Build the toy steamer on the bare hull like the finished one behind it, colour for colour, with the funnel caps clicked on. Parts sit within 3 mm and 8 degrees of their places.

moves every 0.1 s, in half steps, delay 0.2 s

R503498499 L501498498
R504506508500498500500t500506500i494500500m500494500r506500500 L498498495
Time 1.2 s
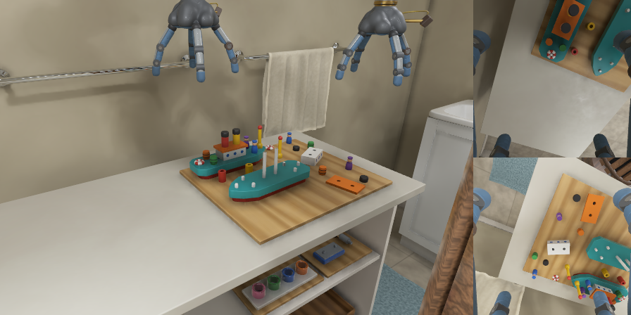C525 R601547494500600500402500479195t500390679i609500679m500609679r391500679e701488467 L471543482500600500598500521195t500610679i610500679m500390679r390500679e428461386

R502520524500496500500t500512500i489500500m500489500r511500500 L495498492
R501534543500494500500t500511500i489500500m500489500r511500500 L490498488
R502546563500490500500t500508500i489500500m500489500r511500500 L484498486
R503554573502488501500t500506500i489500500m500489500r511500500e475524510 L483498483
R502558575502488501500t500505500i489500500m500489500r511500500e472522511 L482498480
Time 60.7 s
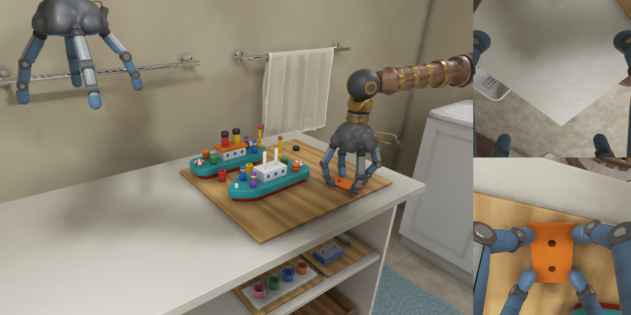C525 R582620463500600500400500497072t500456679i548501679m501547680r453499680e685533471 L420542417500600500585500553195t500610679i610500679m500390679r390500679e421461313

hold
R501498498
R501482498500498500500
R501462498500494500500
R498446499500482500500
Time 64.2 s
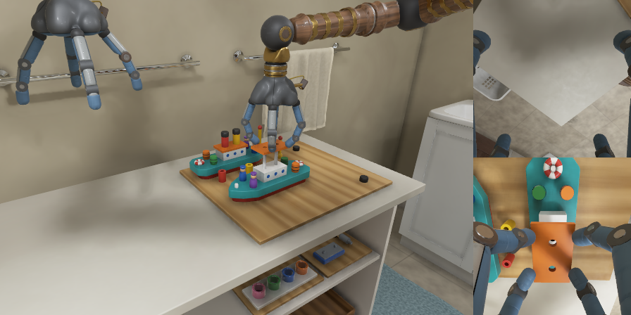C525 R524589462500600499485499401068t500457679i546503679m503545679r455497679e623506495 L420542417500600500585500553195t500610679i610500679m500390679r390500679e421460313

R504530500
R503538499e491518495
R503542499e491518495
R503538499
R503526499502500501500
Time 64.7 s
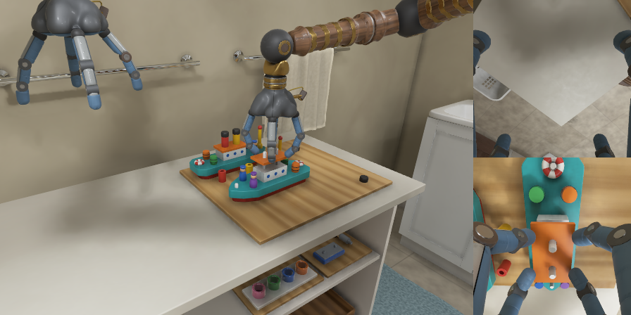C525 R524599462500600499485499401068t500457679i546503679m503545679r455497679e622510494 L420542417500600500585500553195t500610679i610500679m500390679r390500679e421460313

R503512499
hold
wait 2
Rt500501499i497497498m497496498r504503498
Rt500494499i503497499m497504499r496503499
Rt500490500i508497500m497509500r492503500
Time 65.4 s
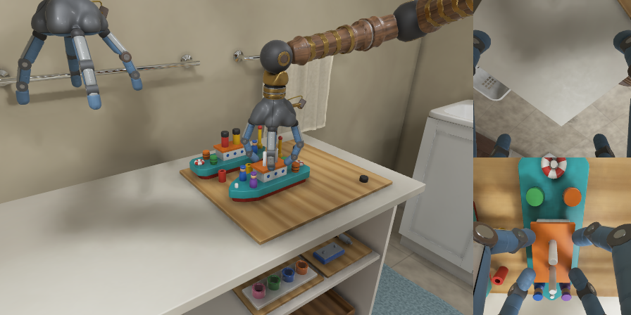C525 R524602462500600500485500401068t500457679i546503679m503545679r455497679e622512493 L420542417500600500585500553195t500610679i610500679m500390679r390500679e421460313

Rt500490501i509497501m497510501r491503501
Ri506499501
Rt500498500m499503500r497500500
hold
hold
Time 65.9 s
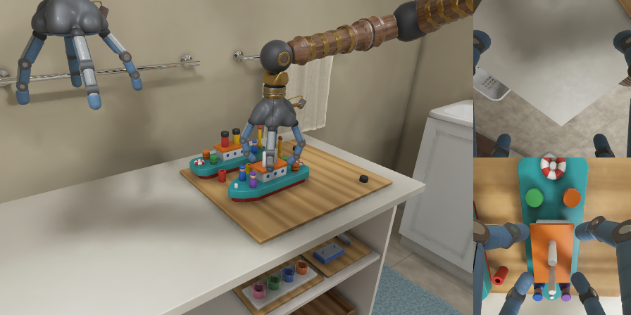C525 R524602462500600500485500401089t500446679i554500679m500554679r446500679e622512493 L420542417500600500585500553195t500610679i610500679m500390679r390500679e421460313

R504494500m500499500
R503490499
hold
hold
hold
R504488501t500505500i494500500m500494500r505500500
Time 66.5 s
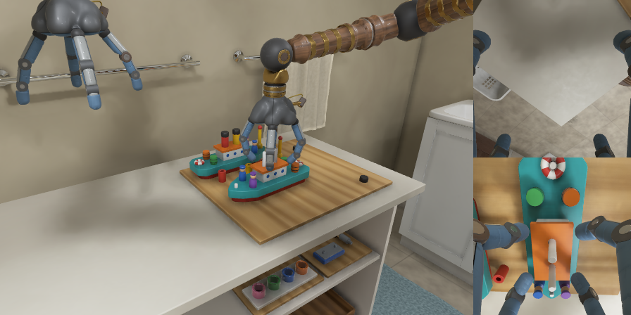C525 R524601462500600500485500401088t500446679i554500679m500553679r446500679e622511493 L420542417500600500585500553195t500610679i610500679m500390679r390500679e421460313

R504476501t500511500i488500500m500489500r511500500
R501464503t500512500i487500500m500488500r512500500
R495456507t500512500i487500500m500488500r512500500
R487454519t500512500i487500500m500488500r512500500
R479460528498502499500t500512500i487500500m500488500r512500500e482474504
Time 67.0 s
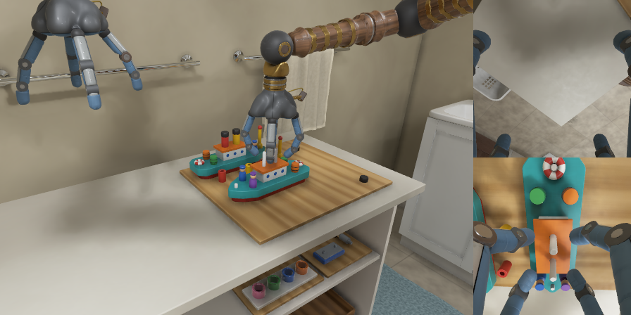C525 R524594463500600500485500401063t500459679i541500679m500541679r458500679e622508494 L420542417500600500585500553195t500610679i610500679m500390679r390500679e421460313

R473474539t500511500i494500500m500489500r512500500
R468492546500502500500t500505500i493500499m500494500r506500500
R466510545t500501499i498500499m500498499
R470522542t500503499i492500498m500494498r505500498
R474534535t500501500i498500500m500498500r502500500
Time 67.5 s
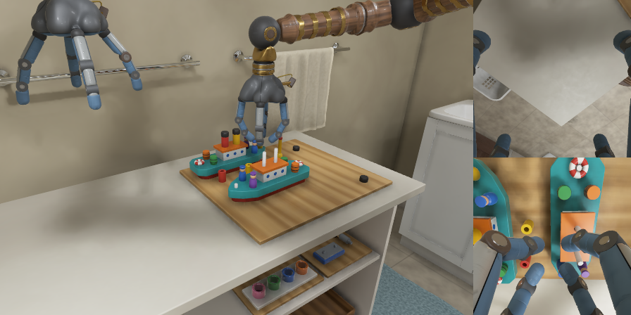C525 R515590474500600499483499401037t500472679i528500679m500528679r471500679e617505494 L420542417500600500585500553195t500610679i610500679m500390679r390500679e421460313

R481546529502502501500t500502499i496500498m500496498r504500498e477518492
R489554519t500504498i494500497m500494497r507500497e482522491
R494554511t500500501i502500501m500501501r500500501e484528490
R499550504501502503500r498500502e491530490
R502542501
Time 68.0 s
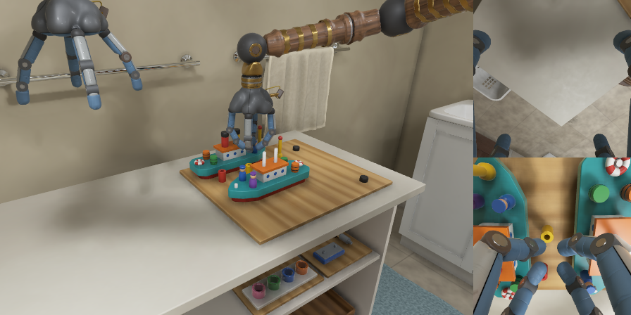C525 R510603481501600499483500402027t500476677i522500677m500523677r477500677e611510492 L420542417500600500585500553195t500610679i610500679m500390679r390500679e421460313

R503532499
R503522499r499500500
R503510499
hold
hold
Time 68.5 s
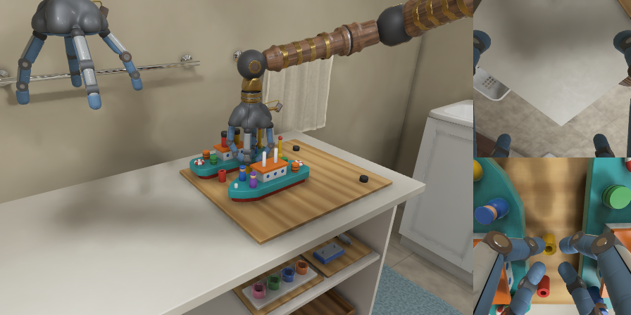C525 R510611481500600500482500402033t500474679i526500679m500526679r474500679e611515490 L420542417500600500585500553195t500610679i610500679m500390679r390500679e421460312

R505514498
R505528498
R503528499
R502518501
R503510499
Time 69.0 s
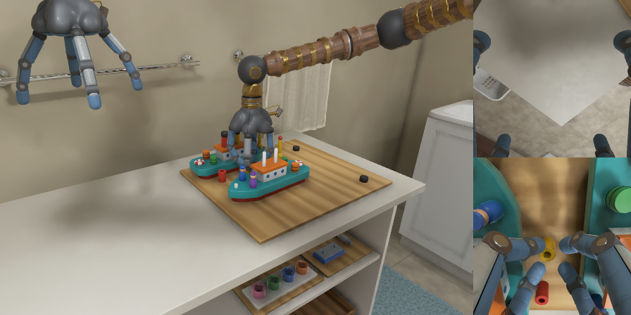C525 R510615481500600500482500402033t500474679i526500679m500526679r474500679e611518489 L420542417500600500585500553195t500610679i610500679m500390679r390500679e421460313

hold
hold
hold
Rt500506500i495500500m500495500r505500500
hold
Rt500506500i494500500m500494500r505500500
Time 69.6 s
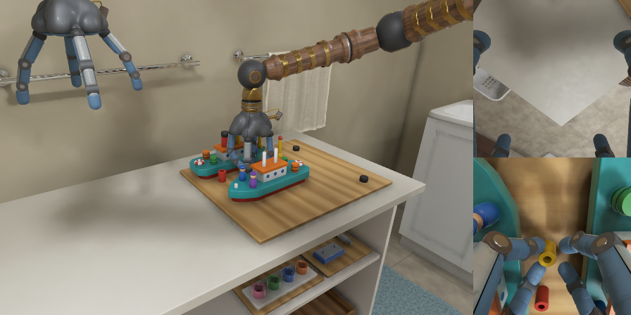C525 R510617481500600500482500402031t500475679i526500679m500525679r474500679e611518489 L420542417500600500585500553195t500610679i610500679m500390679r390500679e421460313

Rt500501500i494500500m500494500r501500500
R503498499i494500499m500494499
Rt500499499i494500499m500499499
Rt500502499i499500499m500498499r502500499
Rt500506497i496500497m501494497r506500497
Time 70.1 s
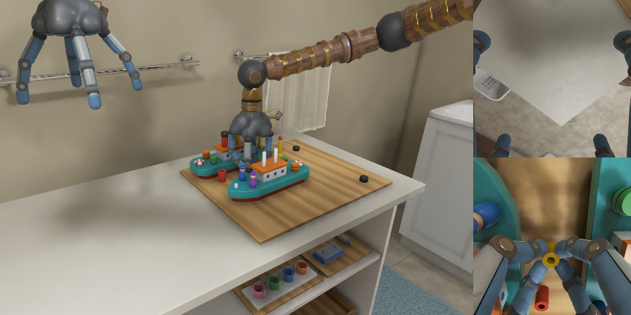C525 R510617481500600500482500402021t500478680i518500679m499519679r477500679e611518489 L420542417500600500585500553195t500610679i610500679m500390679r390500679e421460313

Rt500509496i492500495m501489495r511500494
Ri491499495m500489494r511500494
R503490499t500506497i493499497m500491496r508500496
R503474499
R503450499e497472509
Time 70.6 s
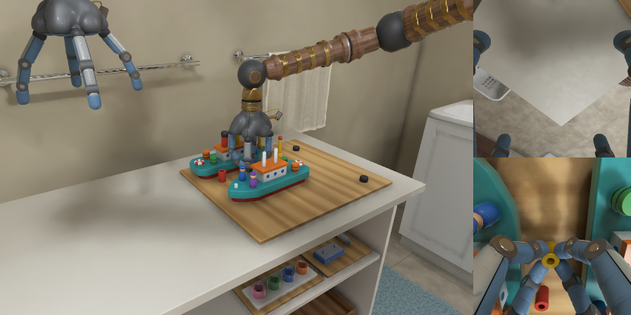C525 R510616481500600500482500402018t500480679i517500678m500517678r479500678e611518489 L420542417500600500585500553195t500610679i610500679m500390679r390500679e421460313

R503430497e498462512
R506418489500498500500e500456513
R513414477t500507497i491499496m499490495r509500496
R518418462t500508496i490499495m499488494r511500495
R524430445498498499500t500509496
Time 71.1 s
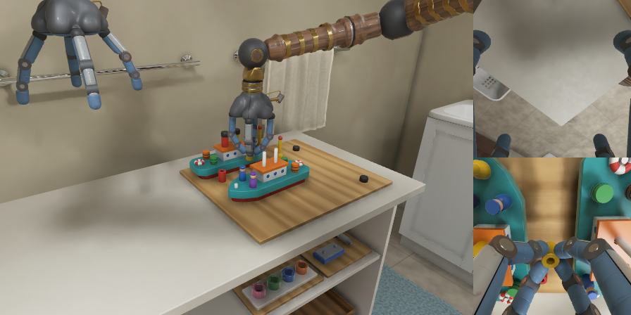C525 R511598478499600500483500402018t500480679i517500678m500517679r479500678e613508493 L420542417500600500585500553195t500610679i610500679m500390679r390500679e421460313

R529442434
R532452431m500488494e502476505
R528464436499498497500e499482504
R521474450e496494500
R513486471e496496500
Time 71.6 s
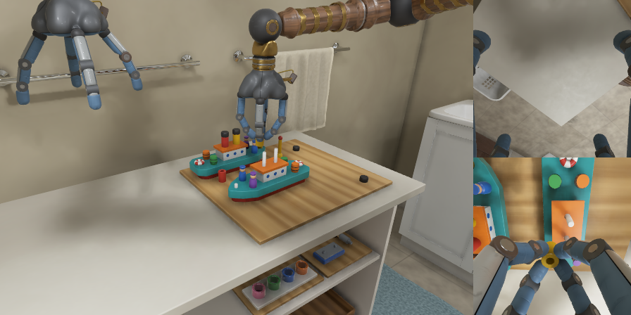C525 R518583462500600500484500401017t500480679i516500678m499517679r479500678e617501495 L420542417500600500585500553195t500610679i610500679m500390679r390500679e421460313

R509494488e498502499
Rt500506497i494499497m500492496r508501497e496504499
hold
hold
R501514498r508500496
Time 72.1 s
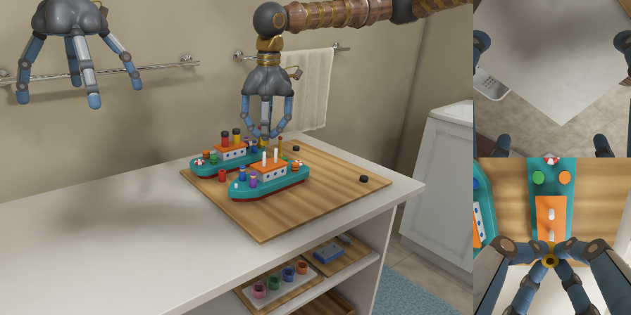C525 R519581458500600500484500401018t500480679i516500678m499517679r479500679e616501495 L420542417500600500585500553195t500610679i610500679m500390679r390500679e421460313

R503528497
R503528497
R503520499
R503518499
R504522500
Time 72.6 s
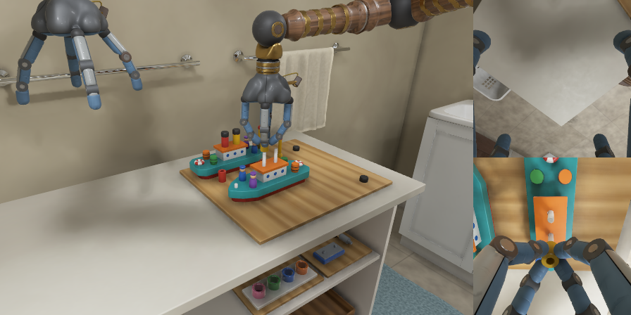C525 R519587458501600500484500401018t500480679i517500678m500517679r479500679e616504494 L420542417500600500585500553195t500610679i610500679m500390679r390500679e421460313

R503532499
R503540499
R503536499e500518496
R504526500e497510497
R503512499
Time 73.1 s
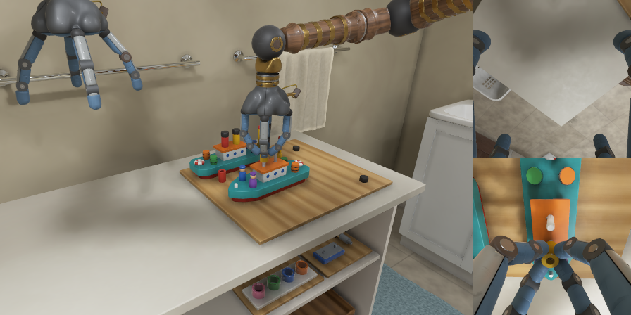C525 R519596458501600499484500401018t500480679i517500678m500517679r479500679e616509493 L420542417500600500585500553195t500610679i610500679m500390679r390500679e421460313

hold
hold
hold
Rt500503498i497499498m500496498r504500498
Rt500499500i499500500m500499500r501500500
Ri501500500m500501500r499500500
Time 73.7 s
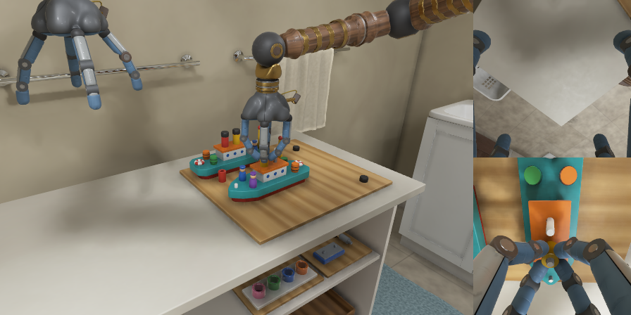C525 R519597458500600500484500401018t500480679i517500678m500518679r479500679e616510493 L420542417500600500585500553195t500610679i610500679m500390679r390500679e421460313

Rt500499500i502500500m500502500r498500500
Rt500498500i502500500m500502500r498500500
Rt500498500i503500500m500503500r497500500
Rr498500500
Ri503500500m500503500r500500499
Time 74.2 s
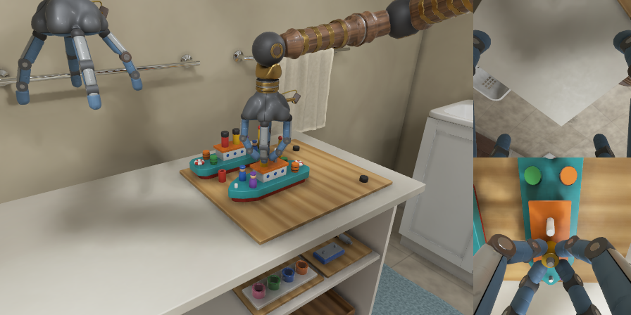C525 R519597458500600500484500401024t500477679i520500679m500521679r476500679e616510493 L420542417500600500585500553195t500610679i610500679m500390679r390500679e421460313

R503494499i503500500r501500500
R503482499
R504476500r501500500
R503476499
R503484499
R503492499
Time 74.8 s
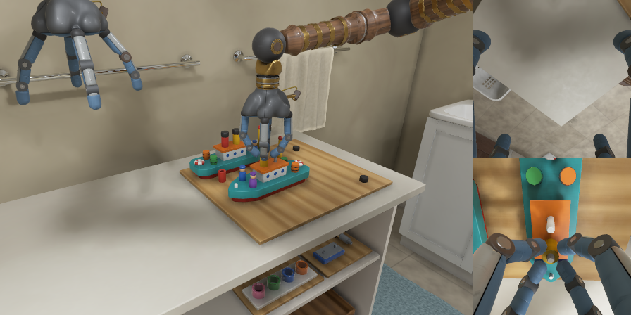C525 R519594458500600500484500401027t500476679i523500679m500523679r476500679e616508493 L420542417500600500585500553195t500610679i610500679m500390679r390500679e421460313

hold
hold
R500484500502516501500t500498499i502500500m500503499r498500500
R497472501502530501500t500493499i508500500m500508499r493500500
R490472503500536500500t500493500
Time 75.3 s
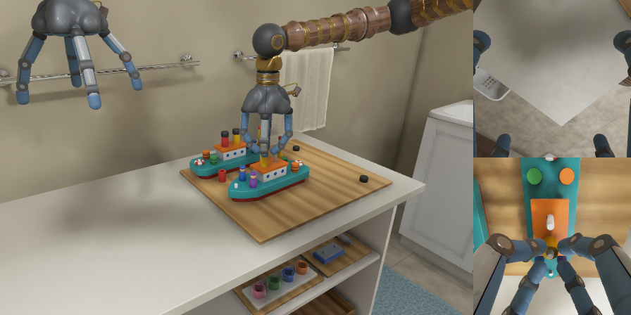C525 R519591458500600500480500402028t500476679i524500679m500523679r476500679e616507493 L420542417500600500585500553195t500610679i610500679m500390679r390500679e421460313

R481480506500538500500e480498497
R473492509500538500500e474502495
R471502510500536500500e475512493
R471510509500536500500e471514492
R471512509499538502500
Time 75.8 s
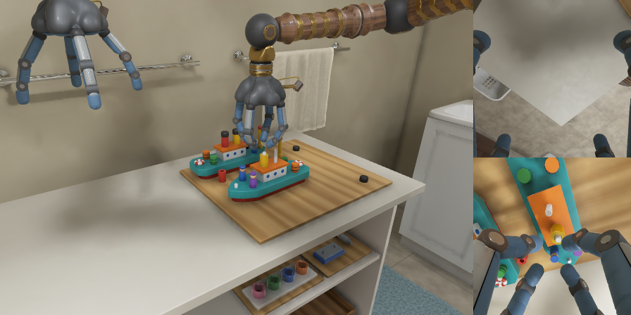C525 R513588460500600500447500415042t500469679i531500679m500531678r470500679e612508492 L420543417500600500585500553195t500610679i610500679m500390679r390500679e421460313

R474512507501538503500
R476514508502536501500
R473516509500536500500
R474516507499536502500
R476516508502536501500e476514489
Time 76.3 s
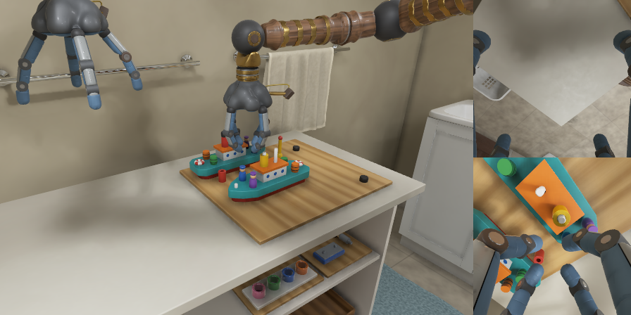C525 R505592462501600500421500439042t500469679i531500679m500531678r470500679e605513490 L420542417500600500585500553195t500610679i610500679m500390679r390500679e421460313

R476518508502536501500e473512488
R476518508502538501500e475516487
R478518509499538502500e477518487
R478520507499536502500
R478522507502536501500
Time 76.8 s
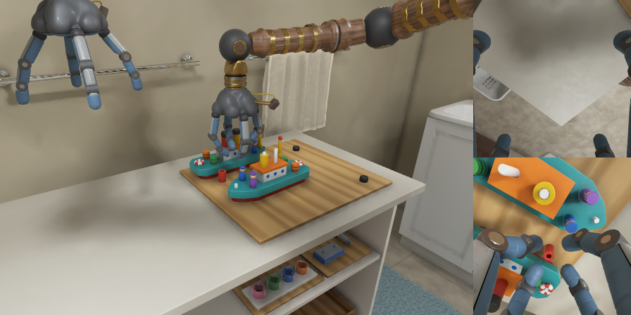C525 R497597465501600500405500470042t500469679i531500679m500531678r470500679e599517486 L420542417500600500585500553195t500610679i610500679m500390679r390500679e421460313

R481524506502536501500
R483526505501536503500
R488528504499538502500
R490530503500536500500e484518486
R495530502502526501500
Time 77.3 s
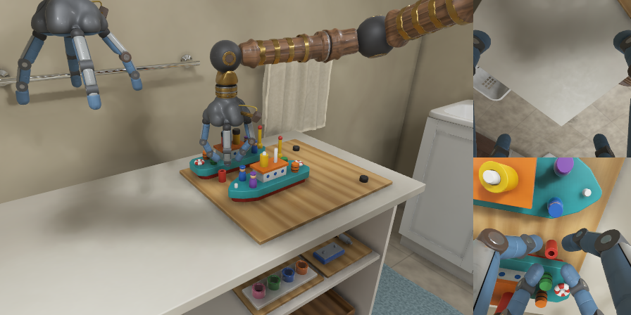C525 R492605466500600499400500505042t500469679i531500679m500531678r470500679e595523482 L420542417500600500585500553195t500610679i610500679m500390679r390500679e421460313

R500530500502516501500
R503518499
R503504499499502502500
hold
hold
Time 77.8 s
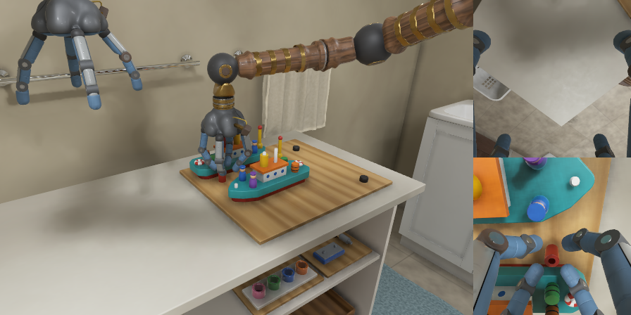C525 R491611467500600500402500519042t500469679i531500679m500531678r470500679e593526481 L420542417500600500585500553195t500610679i610500679m500390679r390500679e421460313

R502512501
R502526501
R503528499
R503520499
R503510499502500501500
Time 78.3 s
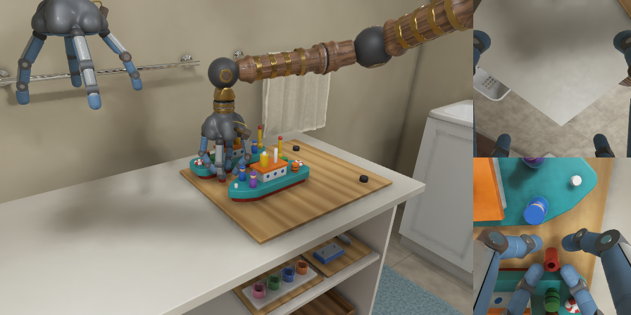C525 R490615467500600499402500519042t500469679i531500679m500531678r470500679e593529479 L420542417500600500585500553195t500610679i610500679m500390679r390500679e421460313

hold
hold
hold
Rt500505500i495500500m500496501r504500500
hold
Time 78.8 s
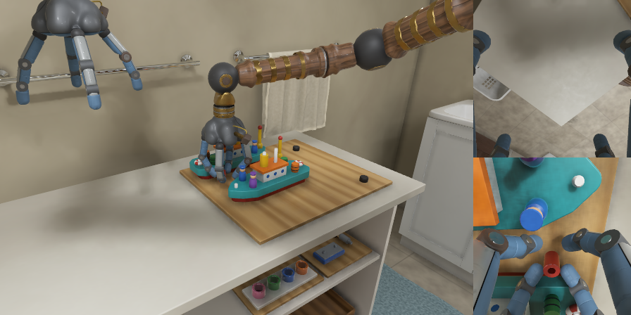C525 R490617467500600500402500519042t500469679i531500679m500531678r470500679e593529479 L420542417500600500585500553195t500610679i610500679m500390679r390500679e421460313

Rm500496500
Rt500502499i497500498m500497498r504500498
R504488500t500500499i499500500m500497499r502501500
R504472500r502501500
R504452500500506500500t500499501r502502500e497476509
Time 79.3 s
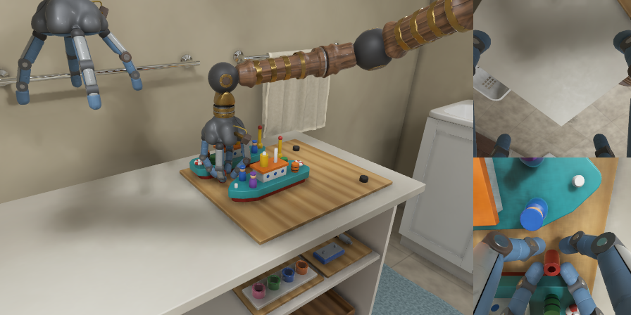C525 R491616467500600500402500519033t500474678i525500678m501528679r473499679e593529479 L420542417500600500585500553195t500610679i610500679m500390679r390500679e421460313

R509430499500514500500e501468515
R520418497500518500500m498497499e513472517
R539418493500520500500e528476521
R558428487498522499500r503502499
R574442485498522499500m498497499
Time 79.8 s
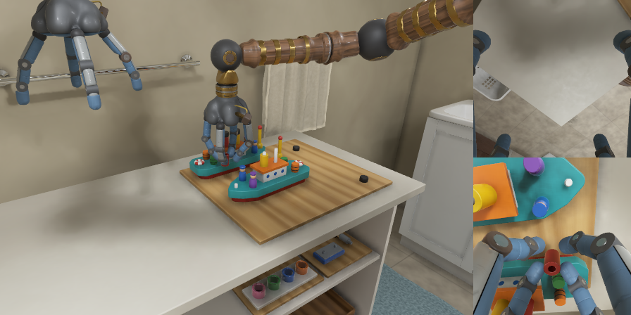C525 R495598466499600501405499531034t500473679i526500679m501527679r473499680e598522484 L420542417500600500585500553195t500610679i610500679m500390679r390500679e421460313

R583456484498522499500
R587462483499522497500r503503498
R590466482499522497500m497496499e566500512
R586468481499522497500
R574474485499516497500
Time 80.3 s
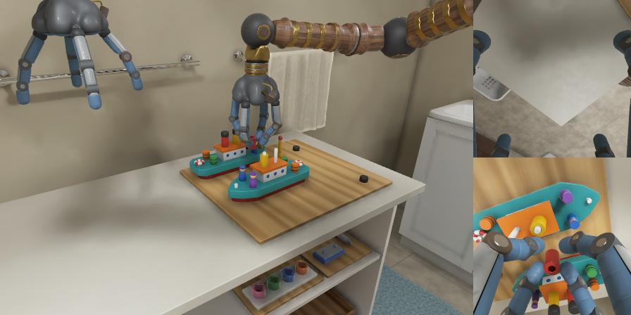C525 R516585462499600501414499550034t500473679i526500679m501527679r473499679e617522489 L420542417500600500585500553195t500610679i610500679m500390679r390500679e421460313

R555480488499510497500m497496498
R534488493
Rm497496498r504503499
Rm497496498
hold
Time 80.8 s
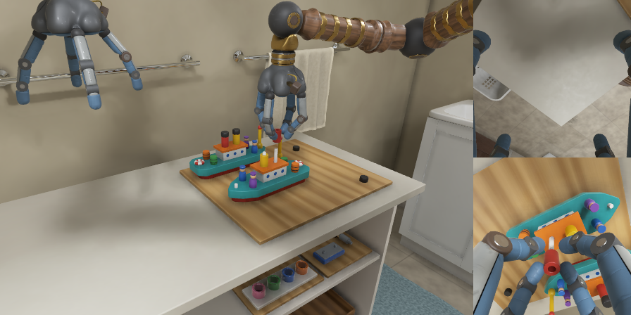C525 R528581460500600500418500558034t500473679i526500679m500527679r473499679e628523490 L420542417500600500585500553195t500610679i610500679m500390679r390500679e421460313

Rr504504498
hold
R504502500
R504516501m496495498r504504498
R503526503r505504498
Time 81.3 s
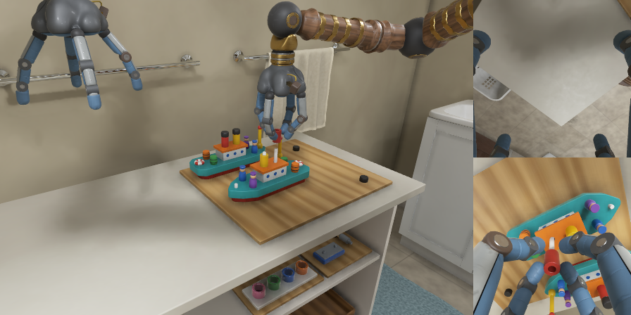C525 R528581460500600500418500558034t500473679i526500679m501527679r473500679e627523490 L420542417500600500585500553195t500610679i610500679m500390679r390500679e421460313

R503524503
R501518503
R503518499m496495497e501506498
R503524499e503506499
R504534500e504512495
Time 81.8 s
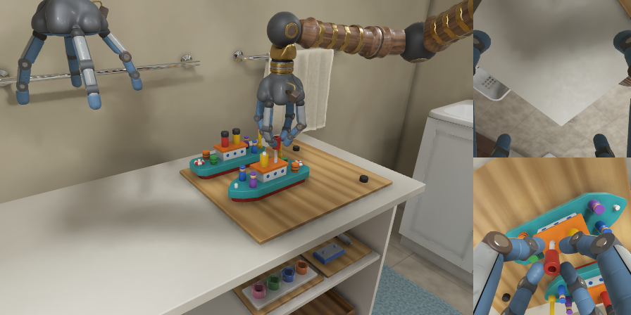C525 R528587460501600500418500558034t500473679i526500679m500527679r473500679e628526488 L420542417500600500585500553195t500610679i610500679m500390679r390500679e421460313

R504540500m496494498
R503534499
R502524501
R503512499r506504498
hold
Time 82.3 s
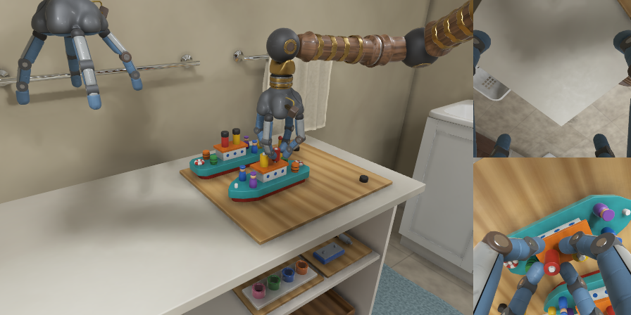C525 R528597461501600500418500558034t500473679i526500679m500527679r473500679e629530487 L420542417500600500585500553195t500610679i610500679m500390679r390500679e421460313

hold
Rm496494497
Rt500498499i503500500m496497497r503505497
Rt500496499i505500500m496500497r500505497
Rt500496500r499505497
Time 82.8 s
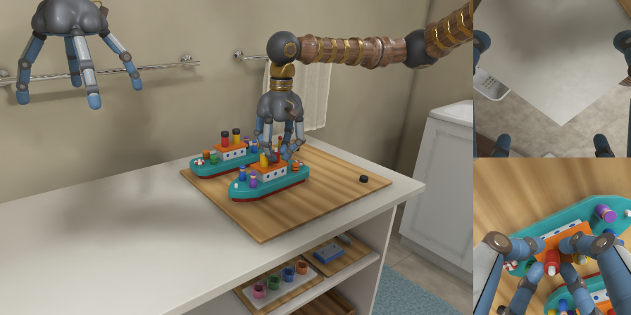C525 R528597460500600500418500558034t500473679i526500679m500527679r473500679e629530487 L420542417500600500585500553195t500610679i610500679m500390679r390500679e421460313

Rm496500498r499504498
R503496499m497500499r500503499
R502488501r500502500
R502480501m498500500
R504478500r500501501
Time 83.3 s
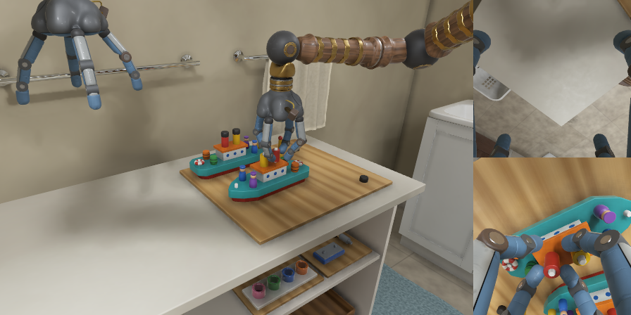C525 R528596460500600500418500558041t500469679i531500679m498530677r470502677e629530487 L420542417500600500585500553195t500610679i610500679m500390679r390500679e421460313

R503482499m499500501
R502490501m500499501r501500500
Rr501499500
Rm501499500
Rr501499500
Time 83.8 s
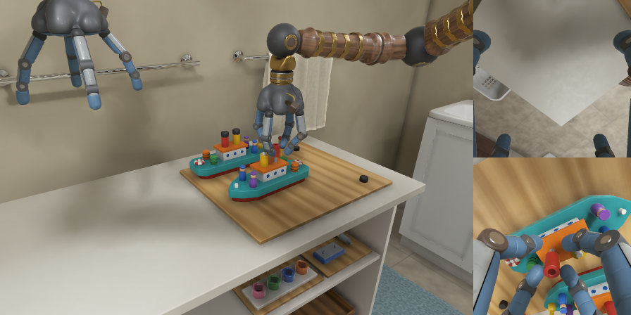C525 R528593460500600500418500558042t500469679i531500679m498531679r469502678e629528487 L420542417500600500585500553195t500610679i610500679m500390679r390500679e421460313

Rt500501500i499500500m501499500
R508484501t500505500i495500500m501495500r505499500
R516464502t500505500
R543470505t500505500i495500500m501500500r505499500e538484508
R576496509t500502499i497500499m500497499r502500499e574496502
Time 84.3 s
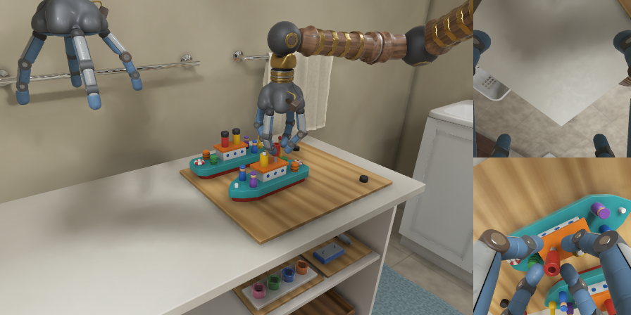C525 R530589461500600500418500558036t500473679i528500679m500528679r472500679e630527488 L420542417500600500585500553195t500610679i610500679m500390679r390500679e421460313

R598520513t500502498i496500497m499494497r504500497e597510491
R601534514m498493497e603518480
R600542513t500501499e601514475
R597546514e600508473
R597544514e599504468
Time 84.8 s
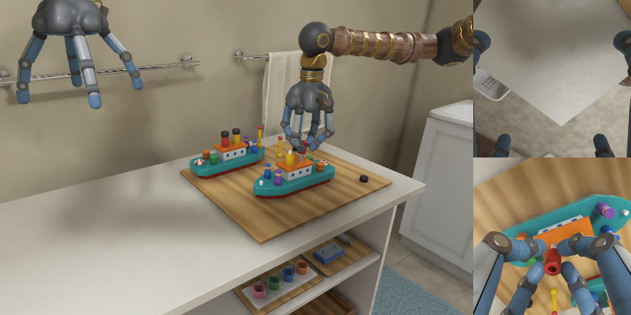C525 R553594464500600500418499558030t500476677i522500676m502526678r476499677e655529485 L420542417500600500585500553195t500610679i610500679m500390679r390500679e421460313

R597544514e599502464
R598544513e596498461
R598544513i499500500r501501500e592494457
R601554514e590496452
R606572518i500500501e585498448
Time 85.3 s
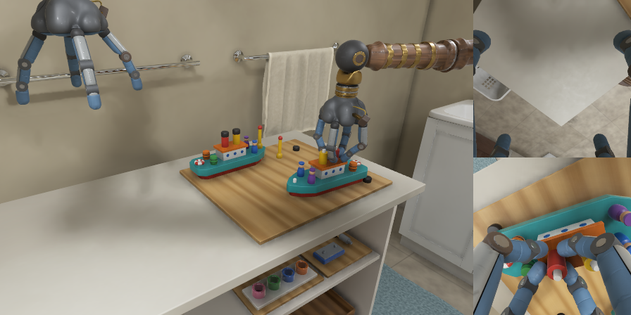C525 R577603468498600501418498557025t500480675i522500675m502525676r478500675e683528475 L420542416500600500585500553195t500610679i610500679m500390679r390500679e421460313

R597584519
R490502503498500499500 L505498508 B500500500
hold
hold
hold
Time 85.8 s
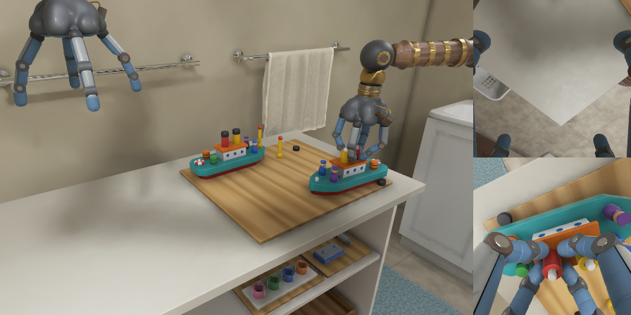C525 R585603470496600500418496557023t500481675i522500676m500523676r479501675e691527470 L420543417500600500585500553195t500610679i610500679m500390679r390500679e421461313

hold
R501504496
hold
R499502502
R499500502
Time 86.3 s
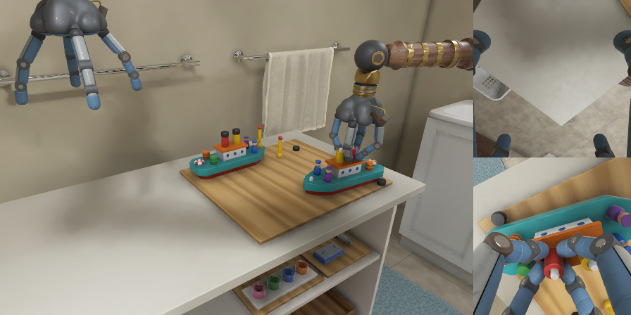C525 R585603470497600501418497557022t500480675i521500676m499522676r479500676e691526471 L420542416500600500585500553195t500610679i610500679m500390679r390500679e421461312

R498498499t500497502r499500501
hold
Ri499500500
R499496497m500499500
R499490497500500500500t500499501
R496484499501500498500r501500500
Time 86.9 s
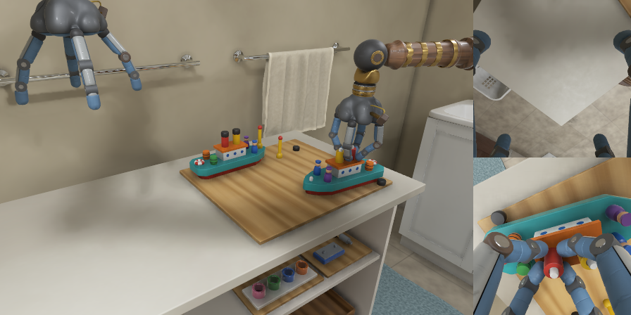C525 R585603470497600501418497557024t500479676i522500676m500522676r478500676e691526471 L420542416500600500585500553195t500610679i610500679m500390679r390500679e421461312

R496484499500500496500
R498486499t500497502i504500503m500504503r496500502
Rt500498501i503500501m500503501r498500501
Rt500501499i498500499m501498499r502500499
Rt500503499i496500498
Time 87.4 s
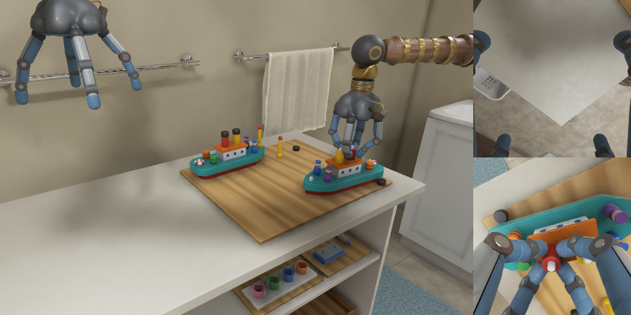C525 R584599470500600500418500557027t500476678i523500678m499523678r477500677e688524473 L420542416500600500585500553195t500610679i610500679m500390679r390500679e421461312

Rr504500499
Rm500498500
hold
hold
Rt500503499i495500498m500495498r505500498
